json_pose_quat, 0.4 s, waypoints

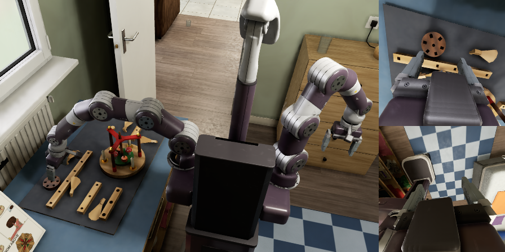R 223 -378 304, 0 0 -100, 0 -100 0, 94. L 15 760 83, 0 23 -97, 100 -2 0, 86. Base. Camera -796 49 1166, 75 13 -65, 21 -98 5
{"right": {"position": [0.223, -0.378, 0.304], "rotation": [0.001, 1.000, 0.000, 0.000], "gripper": 0.094}, "left": {"position": [0.015, 0.760, 0.083], "rotation": [0.081, -0.710, -0.694, -0.081], "gripper": 0.086}, "base": [0.000, 0.000, 0.000]}

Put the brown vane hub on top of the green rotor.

{"left": {"position": [-0.011, 0.789, 0.056], "rotation": [0.093, -0.710, -0.692, -0.090]}}
